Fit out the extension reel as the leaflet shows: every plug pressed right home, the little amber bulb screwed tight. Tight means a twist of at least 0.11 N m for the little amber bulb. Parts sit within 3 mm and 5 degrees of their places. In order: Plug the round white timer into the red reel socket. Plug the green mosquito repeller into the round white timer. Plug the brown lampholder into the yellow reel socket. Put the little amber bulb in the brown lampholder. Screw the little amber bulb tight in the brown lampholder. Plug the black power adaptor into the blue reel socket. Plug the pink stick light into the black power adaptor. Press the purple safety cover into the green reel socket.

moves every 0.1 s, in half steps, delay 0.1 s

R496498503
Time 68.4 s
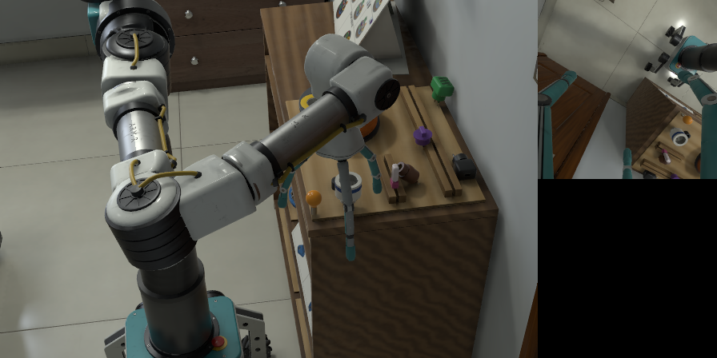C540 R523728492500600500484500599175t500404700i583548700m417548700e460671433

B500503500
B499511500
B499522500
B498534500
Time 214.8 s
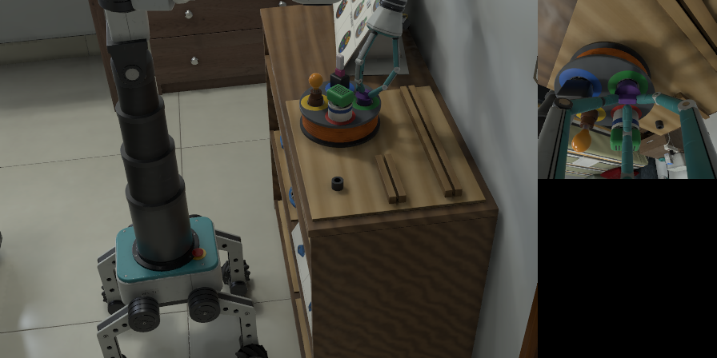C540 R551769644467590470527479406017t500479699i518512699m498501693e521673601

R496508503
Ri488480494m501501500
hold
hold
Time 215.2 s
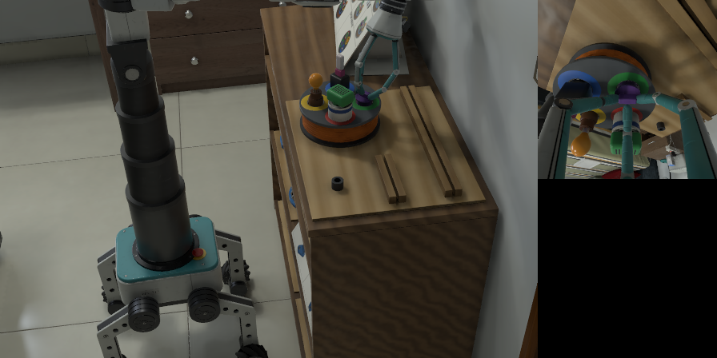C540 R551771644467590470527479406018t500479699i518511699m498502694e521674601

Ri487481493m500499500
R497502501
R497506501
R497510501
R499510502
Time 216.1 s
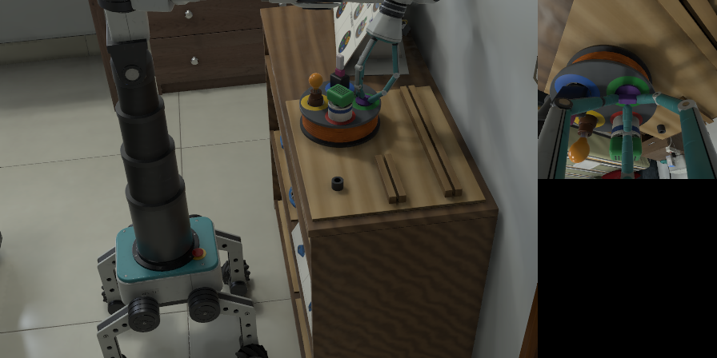C540 R551773644468590470527479406017t500479699i518512699m498502694e521676602

R497518501
R499498502
Rt500512497i483487494m501498500
hold
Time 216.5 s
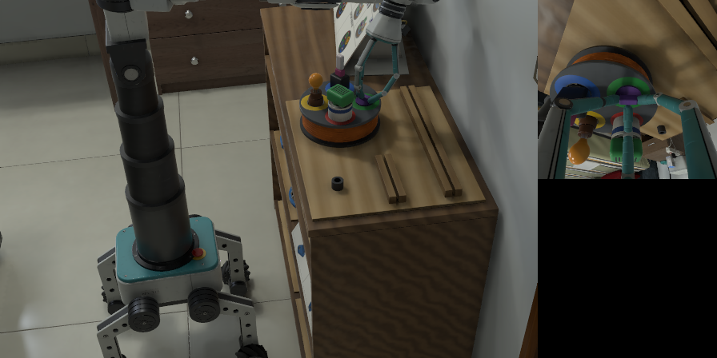C540 R551773644468590470527479406018t500480698i517513699m497503694e521676602

R497498501
hold
hold
Rt500510497i486488495
Rt500504499i494495498m500499500
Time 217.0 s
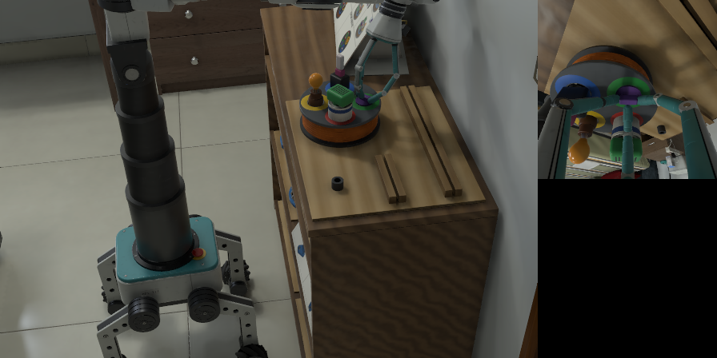C540 R551773645467590470527479406018t500480698i517514699m497503694e521676602

Rt500499500i501500500m499500500
Rt500499500i501501500m499501500
Rt500498500i501501500m498501500
Rt500498500i501501500m498502500
Rt500495500i504502500m495503501
Rt500489501i508502500m484509503
Rt500487501i509502500m482509504
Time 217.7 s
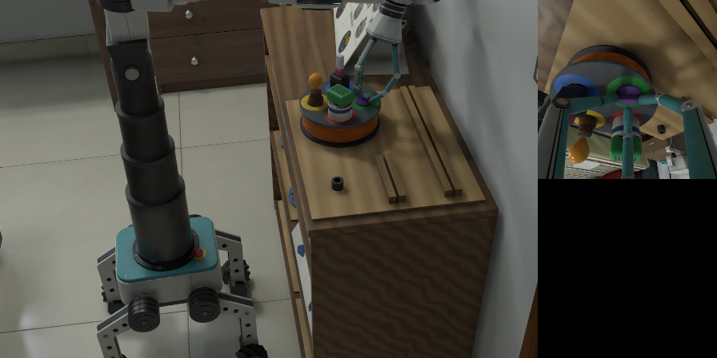C540 R551773644467590470527479406030t500475698i521516699m489507695e521676601

Rt500488502i508500501m486507504
Rt500500501i502499501m493504502
Rt500504500i499498500m497502501
Rt500505500i498499500m498501500
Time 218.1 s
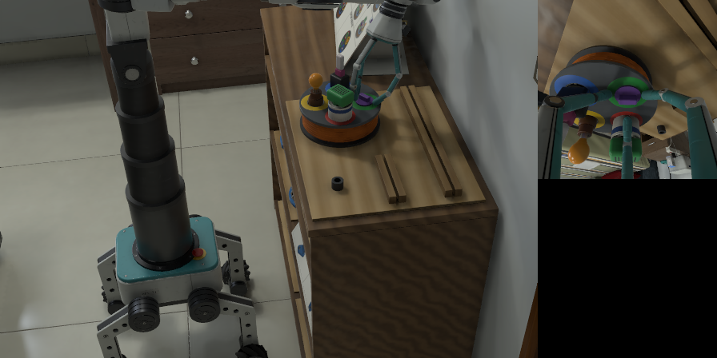C540 R551773644467590470527479406050t500467700i528516700m475515699e521676601

R497498501t500502500
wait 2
R498468503503500495500
R497438505508500491500
R484406500515500481500
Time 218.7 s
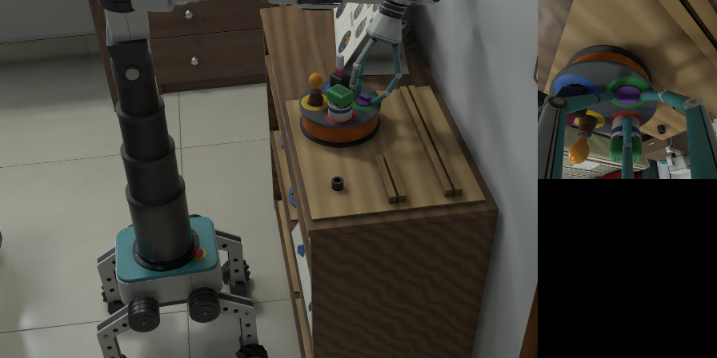C540 R551771645469590471526479406049t500469700i527516700m474515699e521673599

R461394492524500474500
R444388482528500470500
R433390476529502468500
R432392473529502468500e434436360
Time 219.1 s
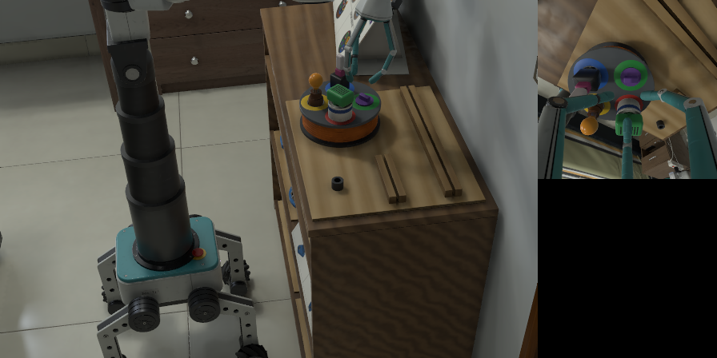C540 R546754643484597484524488404049t500469700i527516700m474515699e515659576

R438398476527500472500
R456408484520500481500
R477424492510500490500
R494450499
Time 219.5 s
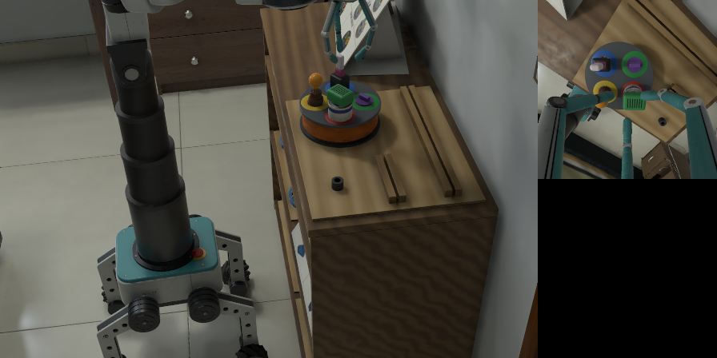C540 R538737640500600499523499403049t500469700i527516700m474515699e505651559

hold
hold
hold
hold
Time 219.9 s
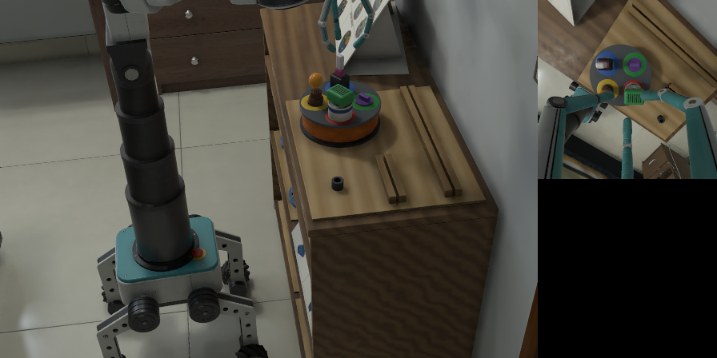C540 R538733640501600500522499403049t500469700i527516700m474515699e504650559

hold
hold
hold
R499498502
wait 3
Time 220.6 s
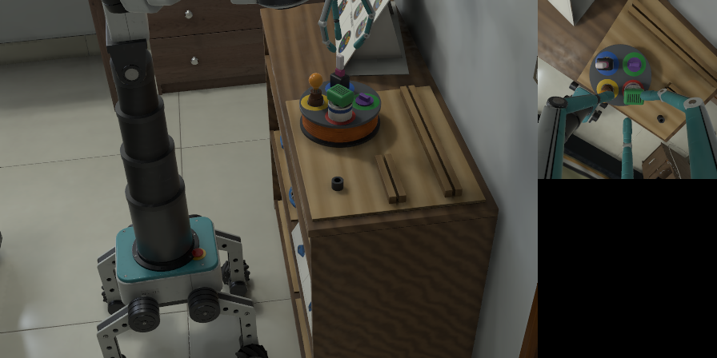C540 R538733640500600500522499403049t500469700i527516700m474515699e504650559

hold
hold
hold
hold
